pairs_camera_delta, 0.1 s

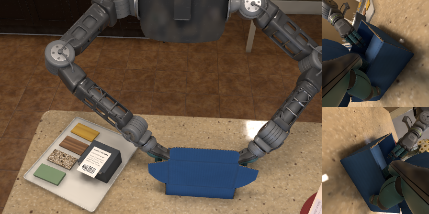R 21 253 1279, 4 95 30, 100 -4 1, 5, tips 15 40 124, 23 61 124, 5 58 124, -10 43 56. L 263 267 1258, -3 96 29, 99 6 -9, 5, tips 15 -43 124, 23 -63 123, 7 -62 124, -10 -43 56. Base. Camera 1150, -2 -68 -74

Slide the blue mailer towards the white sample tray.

R: position x=+2 y=+0 z=+3 rotation rx=+0.1 ry=-0.1 rz=-0.1 grip=+5 thumb thumb_x=+0 thumb_y=-3 thumb_z=+0 index index_x=+0 index_y=+4 index_z=+0 middle middle_x=+0 middle_y=+3 middle_z=+0 ring ring_x=+0 ring_y=+0 ring_z=+0 | L: position x=-2 y=+0 z=+3 rotation rx=+0.2 ry=-0.1 rz=+0.2 grip=+4 thumb thumb_x=+0 thumb_y=+3 thumb_z=+0 index index_x=+1 index_y=-3 index_z=+0 middle middle_x=+0 middle_y=-3 middle_z=+0 ring ring_x=+0 ring_y=+0 ring_z=+0 | base forward=+0 left=+0 turn_left=+0.0
